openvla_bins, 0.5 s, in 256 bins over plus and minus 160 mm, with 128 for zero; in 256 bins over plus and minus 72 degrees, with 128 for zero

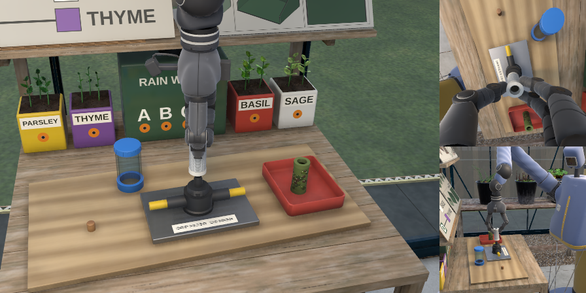R -37 -8 903, -3 85 53, 1 -53 85, 18, tips 0 -20 175, 15 21 177, -15 19 177. Camera 648, 3 -84 -54

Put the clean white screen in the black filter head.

126 128 128 128 128 128 5 128 128 128 128 128 128 128 128 128
